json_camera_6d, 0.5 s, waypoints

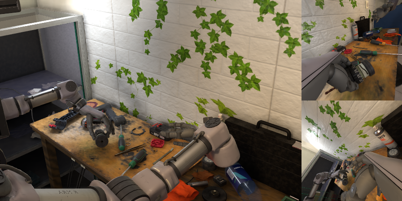R 57 98 1051, -93 -5 36, 36 -14 92, 72, tips 15 4 124, 24 90 126, 5 90 125, -15 90 122, -37 90 108. L -216 147 1354, 15 99 2, -98 15 -13, 37, tips 13 -27 126, 24 -82 127, 5 -75 123, -16 -107 122, -40 -102 103. Base. Camera 1462, -3 -90 -43
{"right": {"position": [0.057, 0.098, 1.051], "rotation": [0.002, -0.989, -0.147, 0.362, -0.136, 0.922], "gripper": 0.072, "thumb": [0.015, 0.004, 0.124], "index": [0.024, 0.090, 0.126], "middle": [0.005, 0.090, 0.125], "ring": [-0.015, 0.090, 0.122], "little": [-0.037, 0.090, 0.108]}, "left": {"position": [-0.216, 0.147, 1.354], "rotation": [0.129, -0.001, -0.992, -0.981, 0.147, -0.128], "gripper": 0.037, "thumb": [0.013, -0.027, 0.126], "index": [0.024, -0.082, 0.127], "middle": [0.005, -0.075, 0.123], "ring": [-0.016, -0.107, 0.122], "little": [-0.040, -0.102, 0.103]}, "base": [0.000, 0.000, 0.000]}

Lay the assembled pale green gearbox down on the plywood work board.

{"right": {"position": [0.057, 0.098, 1.051], "rotation": [0.002, -0.989, -0.147, 0.363, -0.136, 0.922], "gripper": 0.072, "thumb": [0.015, 0.004, 0.125], "index": [0.025, 0.091, 0.126], "middle": [0.005, 0.090, 0.125], "ring": [-0.014, 0.090, 0.122], "little": [-0.037, 0.091, 0.108]}, "left": {"position": [-0.216, 0.169, 1.365], "rotation": [0.150, 0.162, -0.975, -0.983, 0.127, -0.130], "gripper": 0.022, "thumb": [0.020, -0.064, 0.113], "index": [0.022, -0.065, 0.125], "middle": [0.005, -0.059, 0.118], "ring": [-0.017, -0.107, 0.122], "little": [-0.039, -0.102, 0.103]}, "base": [0.000, 0.000, 0.000]}
